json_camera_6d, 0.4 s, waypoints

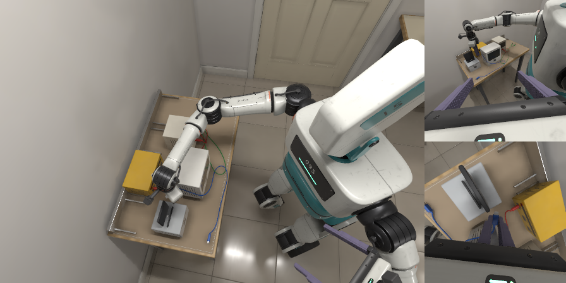R -173 214 1068, -7 38 92, -65 -72 25, 16. L 283 296 715, -56 -26 79, 70 -66 28, 128. Camera 1142, -4 -47 -88
{"right": {"position": [-0.173, 0.214, 1.068], "rotation": [-0.755, 0.582, -0.303, -0.652, -0.717, 0.246], "gripper": 0.016}, "left": {"position": [0.283, 0.296, 0.715], "rotation": [-0.452, -0.703, -0.549, 0.696, -0.663, 0.276], "gripper": 0.128}}

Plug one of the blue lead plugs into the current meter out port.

{"right": {"position": [-0.210, 0.183, 1.103], "rotation": [-0.910, 0.360, -0.207, -0.411, -0.849, 0.332], "gripper": 0.009}, "left": {"position": [0.282, 0.295, 0.716], "rotation": [-0.452, -0.703, -0.549, 0.697, -0.662, 0.275], "gripper": 0.128}}
